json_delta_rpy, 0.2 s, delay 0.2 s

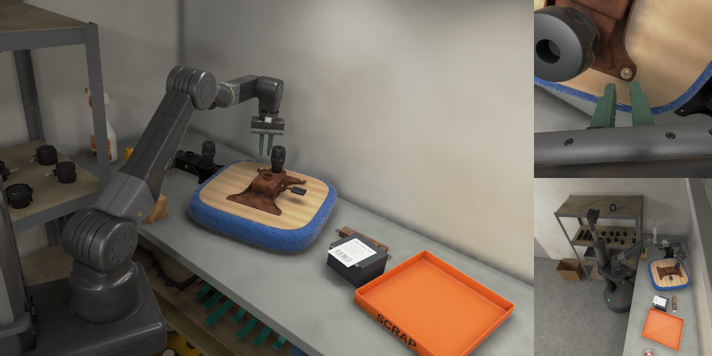R 663 365 1081, 0 0 -100, -91 42 0, 15. Base. Camera -21 -822 1711, 45 76 -47, 88 -46 9

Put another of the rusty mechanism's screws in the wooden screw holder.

{"arm": {"position": {"x": 0.1, "y": 0.4, "z": -8.2}}}
